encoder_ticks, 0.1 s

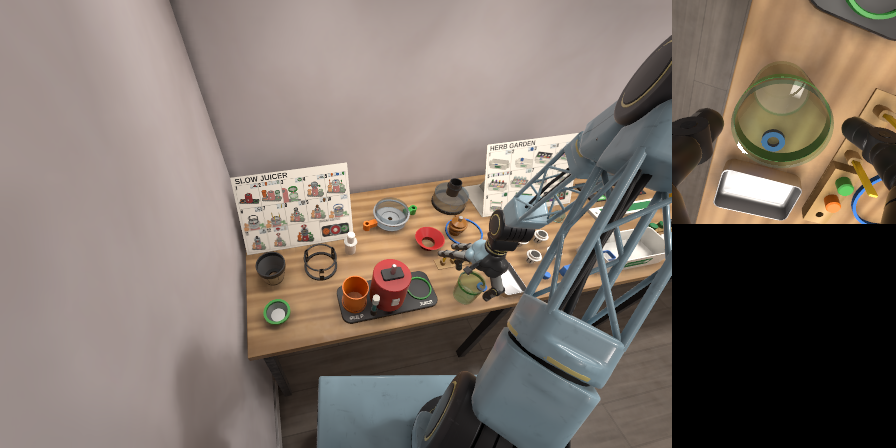R joints 37 43 10 123 -24 15 -35, 526 -246 104, 2 1 -100, 88 48 2, 99, tips 0 -63 176, 30 125 157, 0 60 178, -30 125 157. Torso joints 597. Base. Camera 18 202 984, 65 0 -76, -1 -100 0
2471,2534,2165,3452,1772,2219,1655,99,0,-63,176,30,125,157,0,60,178,-30,125,157,597,0,0,2048

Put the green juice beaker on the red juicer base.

2465,2541,2158,3452,1769,2209,1658,100,0,-62,176,30,124,157,0,60,178,-30,125,157,597,0,0,2048
